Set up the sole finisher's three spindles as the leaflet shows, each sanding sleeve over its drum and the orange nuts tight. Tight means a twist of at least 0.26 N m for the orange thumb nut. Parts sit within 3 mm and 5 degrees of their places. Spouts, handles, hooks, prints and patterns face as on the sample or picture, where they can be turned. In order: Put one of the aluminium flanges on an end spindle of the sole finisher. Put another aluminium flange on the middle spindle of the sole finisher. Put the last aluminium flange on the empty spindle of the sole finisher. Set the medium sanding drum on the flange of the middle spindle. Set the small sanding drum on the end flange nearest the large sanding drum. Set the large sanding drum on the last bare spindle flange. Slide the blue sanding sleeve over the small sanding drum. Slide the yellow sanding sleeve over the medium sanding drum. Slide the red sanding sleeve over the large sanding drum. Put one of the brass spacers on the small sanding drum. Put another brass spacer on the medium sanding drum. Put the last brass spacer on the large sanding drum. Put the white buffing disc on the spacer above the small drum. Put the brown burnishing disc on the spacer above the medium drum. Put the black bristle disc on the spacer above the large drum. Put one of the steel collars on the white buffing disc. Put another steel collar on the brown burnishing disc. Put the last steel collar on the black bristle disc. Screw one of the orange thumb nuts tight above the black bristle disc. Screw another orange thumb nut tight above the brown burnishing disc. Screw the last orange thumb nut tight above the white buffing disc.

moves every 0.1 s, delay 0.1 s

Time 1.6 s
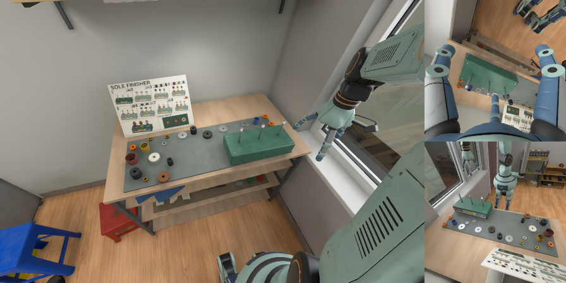C549 R591606344500600500402501479142t500418647i571541647m429541647e557510271

hold
B504502501
B513507502
B525513503
B538519505
B547524507
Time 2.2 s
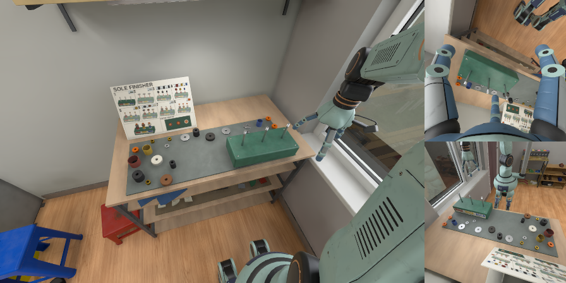C549 R591606344500600501402500479142t500418647i571541647m429541647e558511270

B552526508
B554527508
B554527508
B548525507
B540521505
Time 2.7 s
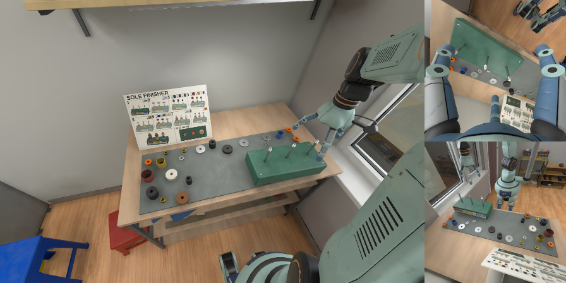C549 R591606344501600500402501479142t500418647i571541647m429541647e559510268

B529515504
B517508503
hold
hold
hold
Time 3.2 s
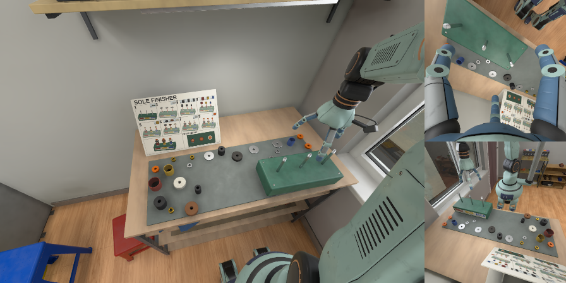C550 R591606344501600500402501479142t500418647i571541647m429541647e557510271

hold
hold
hold
hold
hold
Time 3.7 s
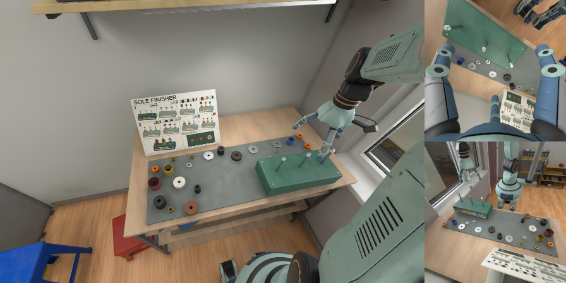C549 R591606344500600500402501479142t500418647i571541647m429541647e557510271

hold
hold
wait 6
R493500503t500503500i497498500m503498500
R485502506t500512500i490494500m510494500
R476508509500503500500i490494500m510494500
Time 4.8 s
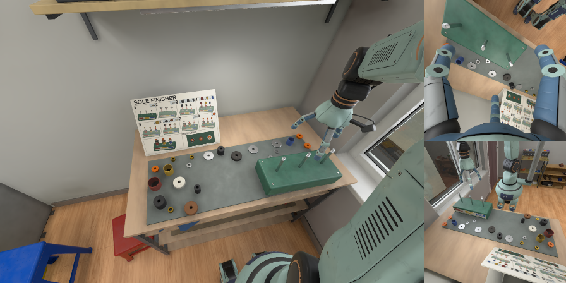C549 R589606345500600500402501479142t500420647i569540647m431540647e556510271

R468515511500506500500t500510500i491495500m509495500
R461521514500506500500t500507499i491495499m509495499
R458524515500506501500t500506500i491495500m509495500
R456524516500507501500t500505500i490495500m510495500
R456524516500507501500t500506500i490494500m510494500
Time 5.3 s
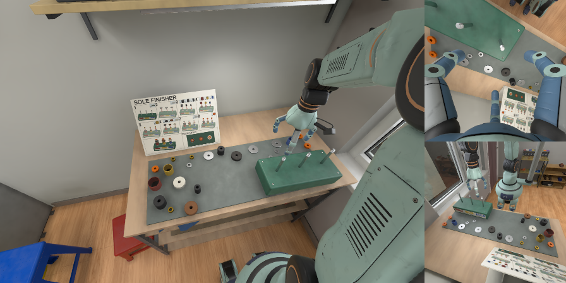C549 R570616352501600500401501489110t500435647i554531647m446531647e554512276

R456524516500507501500t500507500i490494500m510494500
R456525516500507500500t500508500i490494500m510494500
R456525516501506500500t500508500i490494497m510494497
R456525516501506501500t500508500i490494493m510494493
R457524516500507501500t500509500i490494490m510494490
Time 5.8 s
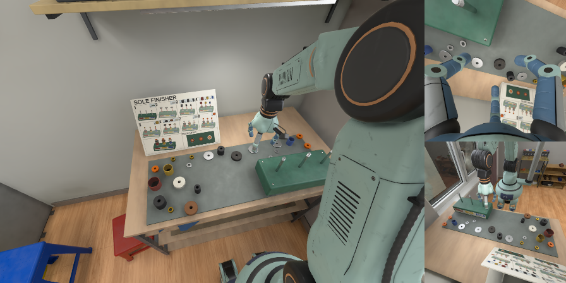C549 R546629360501600500400501501080t500446647i539522645m461522645e548517287

R456524516500507501500t500508500i495497494m505497494
R457524516501506500500t500512494i497498495m503498495
R457524515501506500500t500512490
R456524515500507501500t500509495i495498497m505498497
R457524516500507501500t500511500i486492494m514492494
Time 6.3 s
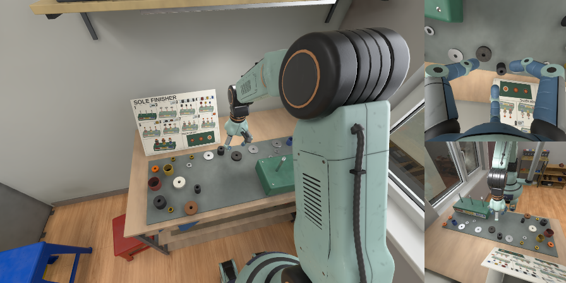C549 R522642369501600500401501514056t500462640i530517636m470517636e539526300

R457524516501506501500t500500501i501500500m500501500
R456525516501506501500t500502497i500499500m500499500
R458528515500507500500t500497495i508504503m492504503
R463531514500507500500
R476532509501506501500
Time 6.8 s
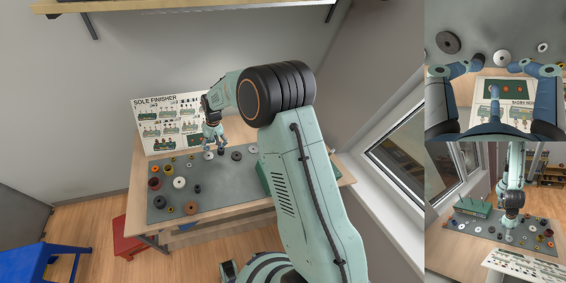C549 R498657377501600499404501527050t500466637i528516635m472516635e526541312

R488532504501506501500
R496525501
R499517500
R500510500
R501505500
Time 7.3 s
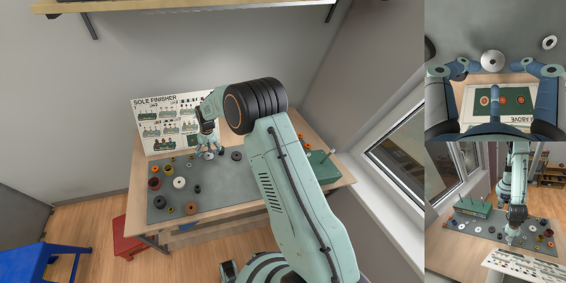C549 R493670379500600500406500533054t500465636i530517636m470517636e521552318

hold
hold
R500500500
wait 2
R501505499
R502511499
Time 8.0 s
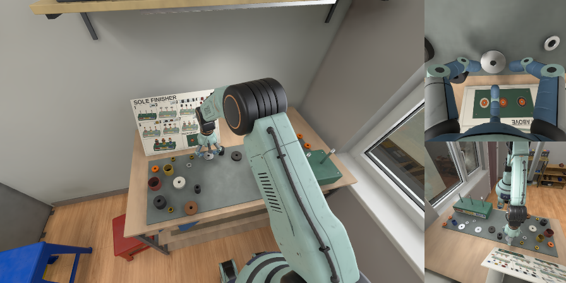C549 R493671379500600500406500533054t500465636i530517636m470517636e521553318

R503516498
R503518498
R502515499
R501512500
R500510500
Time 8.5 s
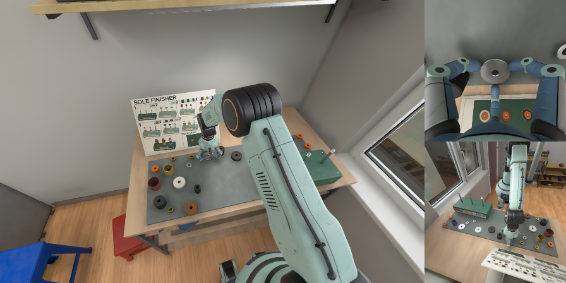C549 R495679378500600500405500533054t500465636i530517636m470517636e520556320

R500509500
Rt500507497m505498497
R500508500
Rt500504499m505497498
Rt500501500i496498500m502499500
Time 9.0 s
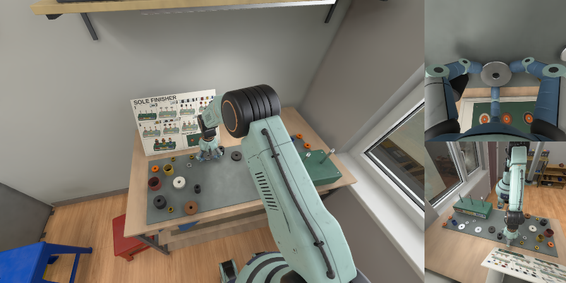C549 R495680379500600500406500533051t500468634i531517634m472517634e520558321

Rt500502500i493497499m504497499
hold
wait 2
R500497500
R500487500
R502473499t500503499i495497499
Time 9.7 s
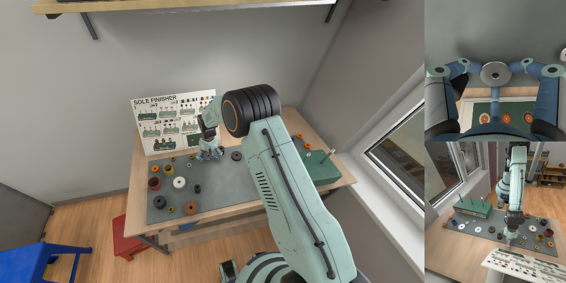C549 R495679378500600500405500533051t500467634i529517634m471516634e520557321

R507463496500499500500
R516459493500498500500
R526460489500498500500
R535465485
R539472482499498500500
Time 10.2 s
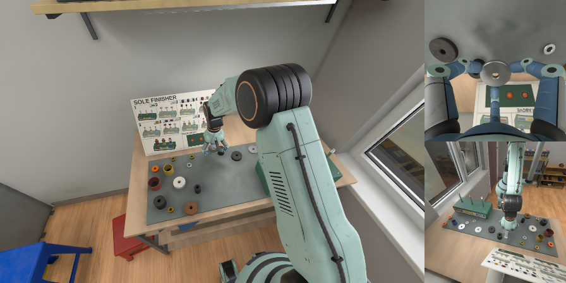C549 R505658374499600501405499531051t500467634i529517635m471516634e529539311

R542475481
R542476481500498499500
R542476481500498499500
R542476481499498500500
R543476481499498500500
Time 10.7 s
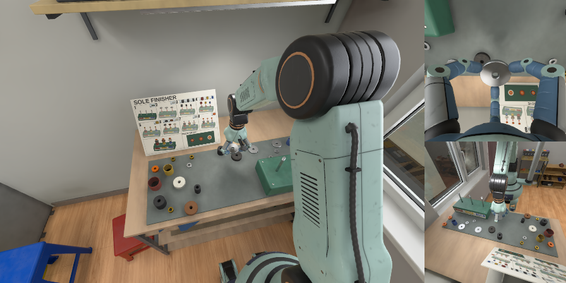C549 R526646365500600501404499527051t500467634i529517635m471516634e538528301

R543476481
R542476481500498499500
R542476481
R542476481499498499500
R542476481499498499500
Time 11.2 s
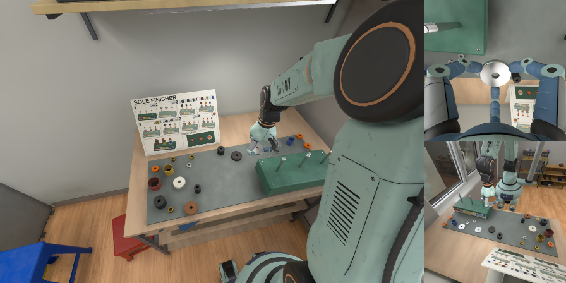C549 R549633354499600501403499524051t500467634i529517635m471516634e548517287

R543477481499498500500i496496498m505499499
R541479482500498500500
R533490485500498499500
R525502489
R513510495499499499500
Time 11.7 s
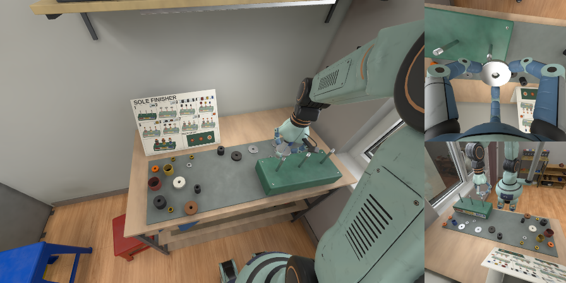C549 R569624345499600501402499520051t500467634i530516635m472517634e553512276

R504512499
R500509500
R500505500
R500502500i494498498m503497499
hold
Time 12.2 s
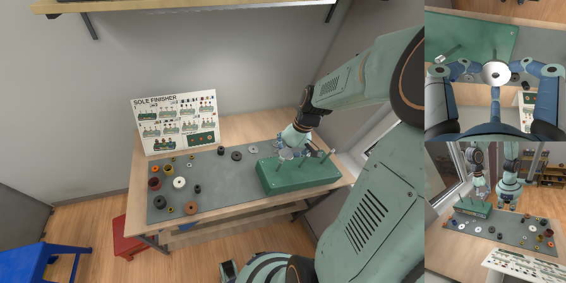C549 R572629344500600500402500520051t500467634i530516635m472517634e554513278

hold
hold
hold
R500501500
R501504500
R501506500
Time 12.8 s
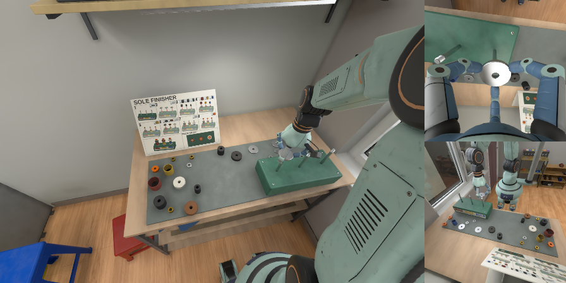C549 R572629344500600500402500520051t500467634i529517635m471516635e554513278

R501506500
R501505500
R501505500
R500505500
R500506500i495496498m505499499
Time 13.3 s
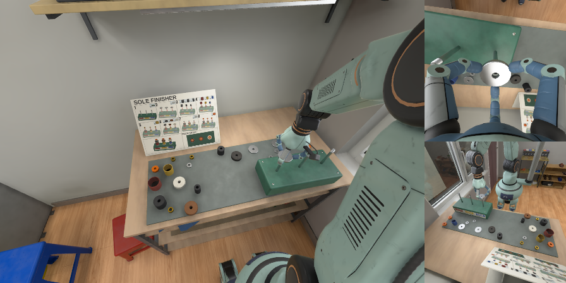C549 R572633344500600500402500520051t500467634i529517635m471516635e555514280

R500505500
R500503500
hold
hold
R500506500
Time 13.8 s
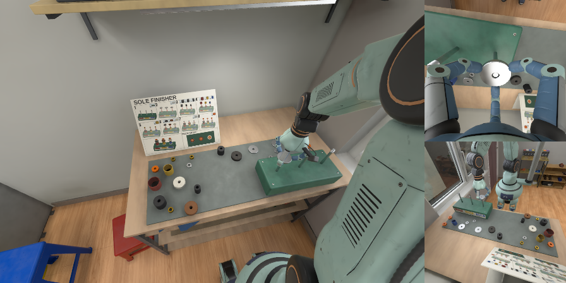C549 R572634344500600500402500520051t500467634i530516635m472517635e555514281

R500514500
R500521500
R500525500m504497498
R500527500
R500527500
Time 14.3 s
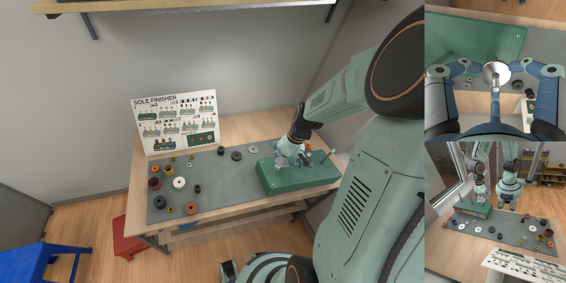C549 R572644344500600500402500520051t500467634i530516635m472516635e556517287

R500524500
R500519500
R500513500
R500508500t500502499i496498498m503498499
R500504500t500501500i499499500m501499500
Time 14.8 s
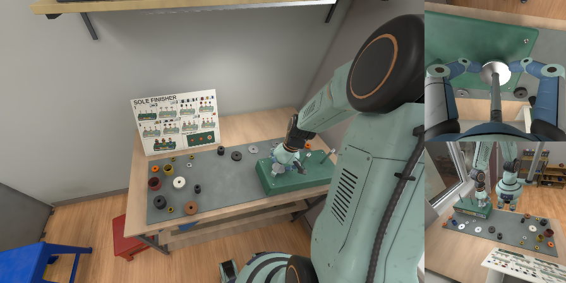C549 R572655344500600500402500520051t500467634i530516635m472516635e558522295

Rt500499501i501501501m499501501
Rt500497504i503502504m497502504
Ri502501504
hold
Ri500500501
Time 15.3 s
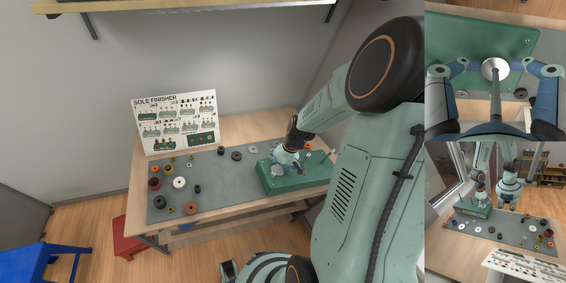C549 R572656344500600500402500520057t500464638i533518639m468518638e558522296

hold
Ri500501500
Rt500499500m500501500
hold
hold
R500491500
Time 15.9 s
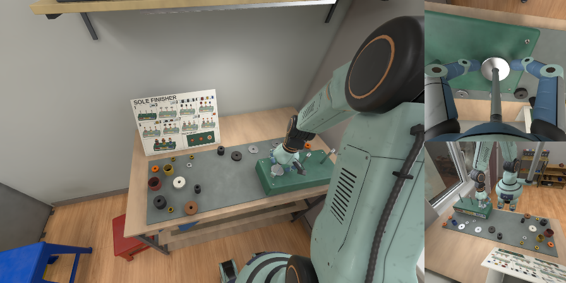C549 R572656344500600500402500520058t500463639i532519639m468519639e558522296

R500481500
R499472501
R498467505t500502498i498499497m502499497
R494472518t500502499i498499499m502498499
R490485532t500504499i495497499m505497499
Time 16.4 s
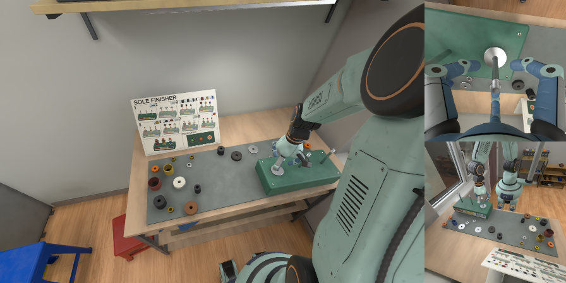C549 R572643346500600500402500520056t500464638i531518638m469518637e557518288

R487503541500497500500t500501500i499500500m500499500
R486517543500495500500t500502500i496498499m503498499
R485524542500494500500i497498498m503498498
R485526542501493500500t500499499i501500498m499501499
R486526541501493501500t500500499i501500500m499500500
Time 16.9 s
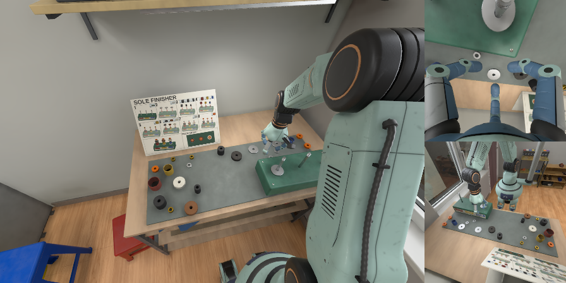C549 R564648368501600499401501512048t500467637i527516636m473515636e555526301

R486526541501494501500t500499499i503502500m497502500
R487529540501494500500
R489532535501493500500
R493533523501493500500
R496532511501494500500t500500499
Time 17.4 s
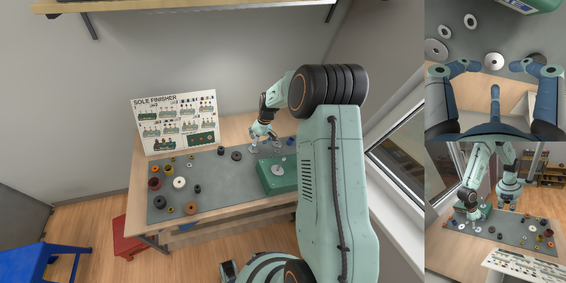C549 R557663388500600499400500500053t500466636i530517636m470517636e553545319

R499525503
R500517501501499500500
R500510500
R500505500t500500501
hold
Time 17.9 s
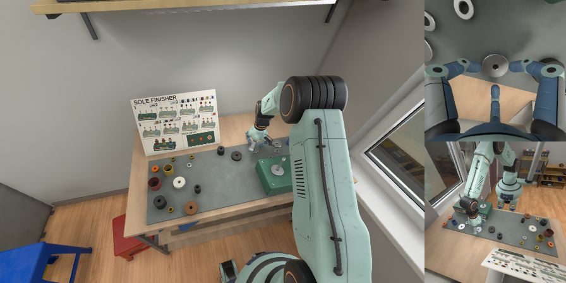C549 R556673390500600500400500496053t500466635i530517636m470517636e553553324

hold
hold
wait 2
R500507500
R500514499
R500516499
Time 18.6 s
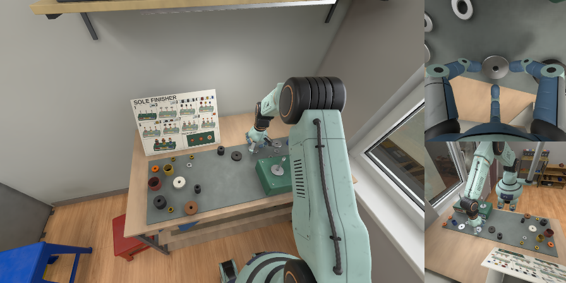C549 R557676390500600500400500496053t500466636i530517636m470517636e553554325

R500513500
R500511500
R500509500
R499509500t500502499i497498499m503498499
Rt500504499i495497499m505497499
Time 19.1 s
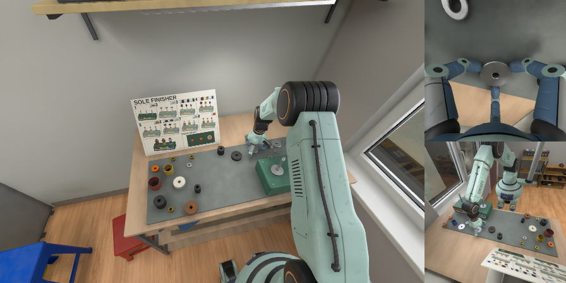C549 R557680390500600501400500496054t500466635i530518635m470517635e553557327

hold
Rt500505499i494497499m505497499
Rm505497499
hold
R500507499
R500502499
R500493499
R501481499
R503467498500502501500
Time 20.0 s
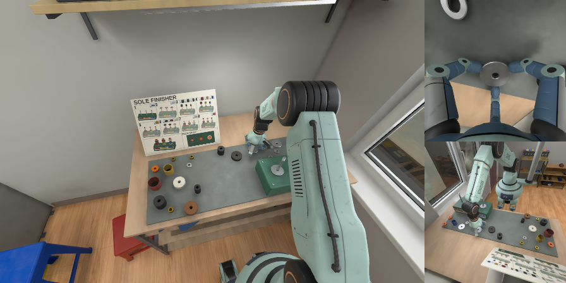C549 R556679389500600500400500496051t500467635i529517635m471517635e553557326

R508459492500504500500m505497498
R514456486500504500500
R520459480499504500500i496497498
R527463475499504500500
R529468472500504500500
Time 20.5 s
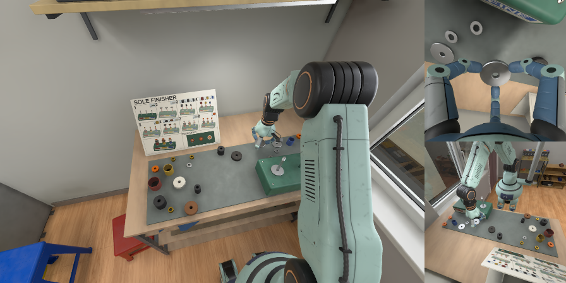C549 R563659384500600500400500502051t500467635i529517635m471517635e555541316

R530469470500504500500
R530469470499504500500
R530469471499504500500
R531469471499504500500
R531469471499504500500
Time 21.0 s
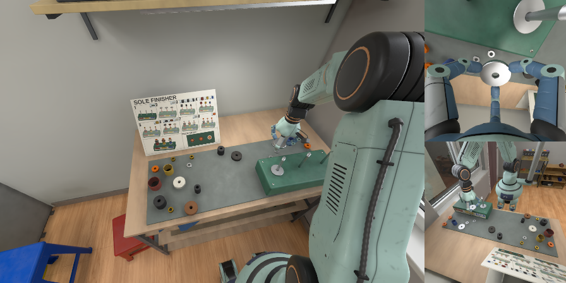C549 R579641368500600501400499509051t500467635i529517635m471517635e561526301

R530470471499504499500
R530470471499504499500
R527478474499504500500
R522491479500504500500
R514504487500503500500
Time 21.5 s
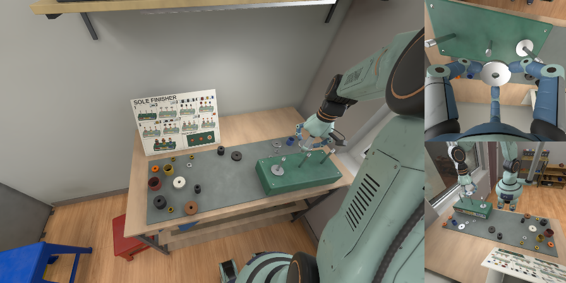C549 R595626353500600500401500517051t500467635i529517635m471517635e563517286

R506510495
R501511499499501499500
R500508500
hold
R500501500
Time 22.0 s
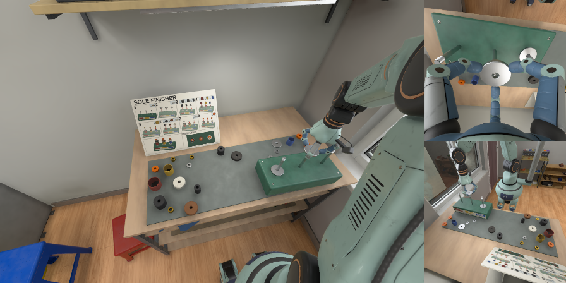C549 R599630349500600500402500520051t500467635i529517635m471517635e565517286

hold
hold
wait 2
R501503500
R501507500
R501508500
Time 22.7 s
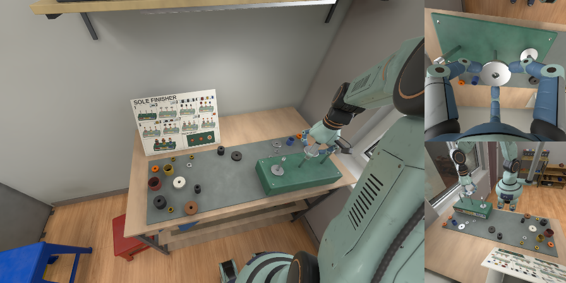C549 R599631349500600500402500520051t500467635i529517635m471517635e565518286

R500509500
R500512500
R500515500
R500521500
R500526500
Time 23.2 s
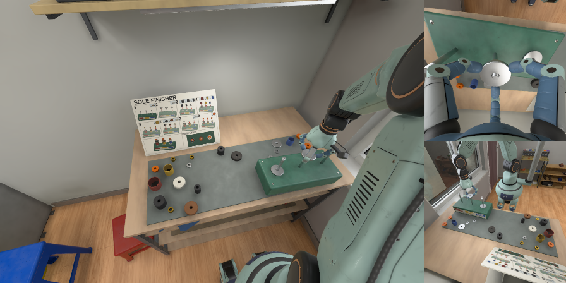C549 R599638349500600500402500520051t500467635i529517635m471517635e567520289

R500529500
R500528500
R500525500
R500520500
R500514500
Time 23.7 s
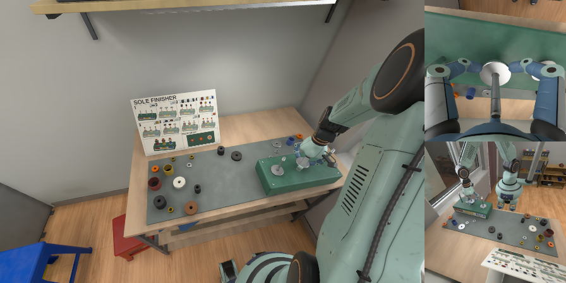C549 R599652349500600500402500520051t500467635i529517635m471517635e570525297

R500509499t500503499i497498499m503498499
Rt500501500i499499500m501499500
R500501500t500499501i501501501m499501501
Rt500498503i503502504m497502504
hold
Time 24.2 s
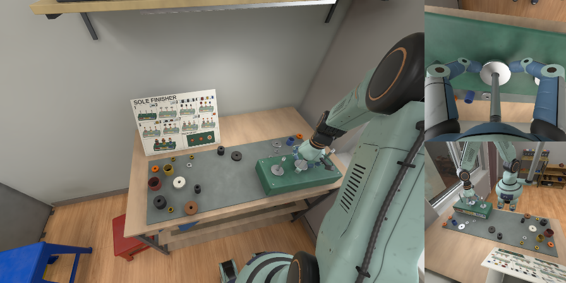C549 R599656349500600500402500520053t500466636i530517636m470517636e571527299

Rt500498503
Rt500498502
hold
Rt500499500
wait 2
R500491500
R500481501
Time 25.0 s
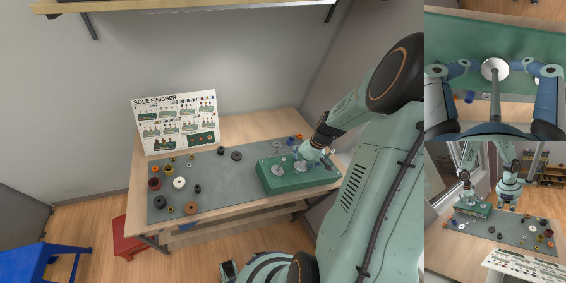C549 R599656349500600500402500520059t500463639i532519639m468519639e571527299

R499470502
R499466505t500502498i498499497m502499497
R497472520t500502499i497498499m502498499
R495486537t500504499i495497499m505497499
R494505546500503501500t500501499i500499500m500499500
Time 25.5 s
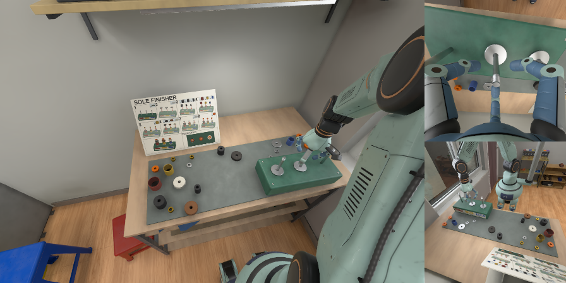C549 R599641353500600500402500520055t500465638i531518637m469518637e568523294

R494518547500507500500t500501500i497498499m503498499
R494524547500509500500t500501500i497498498m503498498
R494525546501510500500t500499500i501501499m499501499
R494525546501510500500t500500499i501501500m499501500
R493526546501509500500t500499499i503502500m497502500
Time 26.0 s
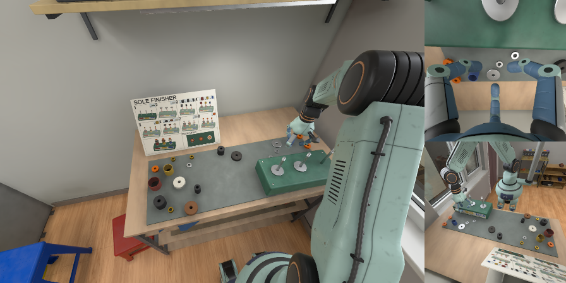C549 R595649378500600499405500532048t500466638i527515636m473515636e570538311

R494529544501509500500t500499499
R494533540501509500500
R497533526501509500500
R499532513501509500500
R500525504
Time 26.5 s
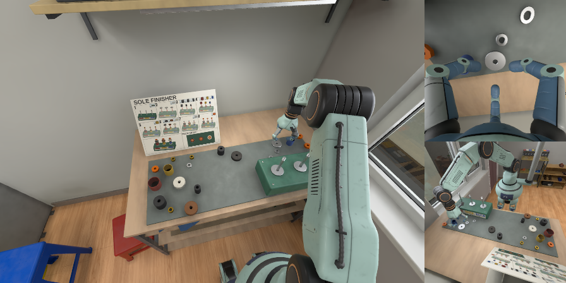C549 R592665399500600499412500548054t500465636i530517636m470517636e571560326

R500517501501502500500
R500510500
R500506500
hold
hold
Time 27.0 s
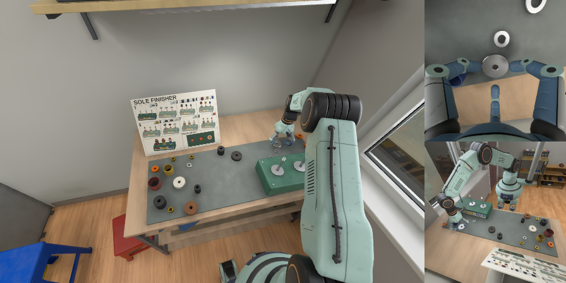C549 R592674400500600500415500552054t500465636i530517636m470517636e571566329

hold
hold
hold
R500506500
R500513500
R500515500
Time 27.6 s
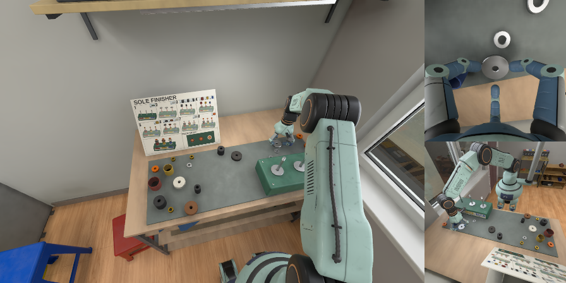C549 R592676400500600500415500552054t500465636i530517636m470517636e571567329

R500512500
R500510500
R500509500
Rt500506497m504498497
R500508500
